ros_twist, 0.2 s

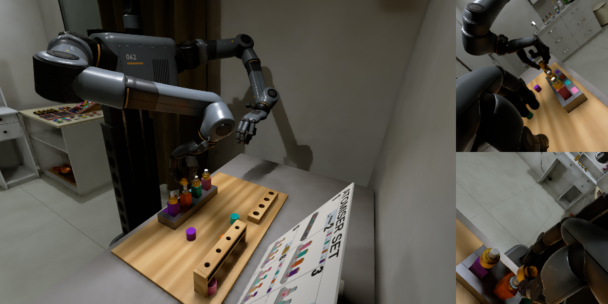R 445 -108 137, -1 0 -100, -94 -34 1, 18, tips 17 30 123, 25 65 124, 6 63 125, -13 42 57. L 446 195 182, 5 -33 -94, -12 93 -34, 36, tips 17 -20 123, 26 -73 125, 6 -72 124, -13 -40 67. Camera 925 -482 493, -58 70 -40, 76 65 4

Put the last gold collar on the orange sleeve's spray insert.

right_twist: {linear: {x: 0.001, y: 0.004, z: -0.080}, angular: {x: 0.03, y: 0.03, z: 0.00}}
right_gripper: {position: 0.003}
right_thumb: {thumb_x: 0.000, thumb_y: 0.000, thumb_z: 0.000}
right_index: {index_x: 0.000, index_y: 0.000, index_z: 0.000}
right_middle: {middle_x: 0.000, middle_y: 0.000, middle_z: 0.000}
right_ring: {ring_x: 0.000, ring_y: 0.000, ring_z: 0.000}
left_twist: {linear: {x: 0.000, y: 0.000, z: 0.000}, angular: {x: 0.00, y: 0.00, z: 0.00}}
left_gripper: {position: 0.035}
left_thumb: {thumb_x: 0.000, thumb_y: 0.000, thumb_z: 0.000}
left_index: {index_x: 0.000, index_y: 0.000, index_z: 0.000}
left_middle: {middle_x: 0.000, middle_y: 0.000, middle_z: 0.000}
left_ring: {ring_x: 0.000, ring_y: 0.000, ring_z: 0.000}
